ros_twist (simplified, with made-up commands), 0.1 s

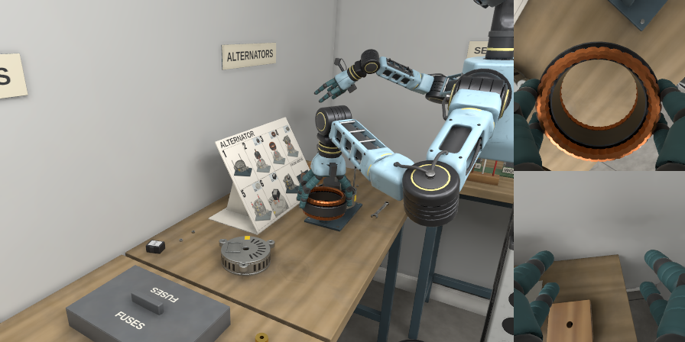R 631 -303 331, 78 -9 -61, -11 -99 0, 87, tips 19 -52 131, 19 52 131, -19 52 131, -19 -52 131. L 379 293 152, 9 -11 -99, -79 -62 0, 107, tips 19 61 131, 19 -63 131, -19 -63 131, -19 61 131. Base. Camera 37 1171 565, 50 -80 -34, -85 -53 0

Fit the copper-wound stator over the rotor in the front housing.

right_twist: {linear: {x: 0.000, y: 0.000, z: 0.000}, angular: {x: 0.00, y: 0.00, z: 0.00}}
right_gripper: {position: 0.087}
right_thumb: {thumb_x: 0.000, thumb_y: 0.000, thumb_z: 0.000}
right_index: {index_x: 0.000, index_y: 0.000, index_z: 0.000}
right_middle: {middle_x: 0.000, middle_y: 0.000, middle_z: 0.000}
right_ring: {ring_x: 0.000, ring_y: 0.000, ring_z: 0.000}
left_twist: {linear: {x: 0.043, y: -0.197, z: 0.138}, angular: {x: 0.02, y: 0.04, z: -0.10}}
left_gripper: {position: 0.093}
left_thumb: {thumb_x: 0.000, thumb_y: 0.000, thumb_z: 0.000}
left_index: {index_x: 0.000, index_y: 0.000, index_z: 0.000}
left_middle: {middle_x: 0.000, middle_y: 0.000, middle_z: 0.000}
left_ring: {ring_x: 0.000, ring_y: 0.000, ring_z: 0.000}
cmd_vel: {linear: {x: 0.000, y: 0.000}, angular: {z: 0.00}}
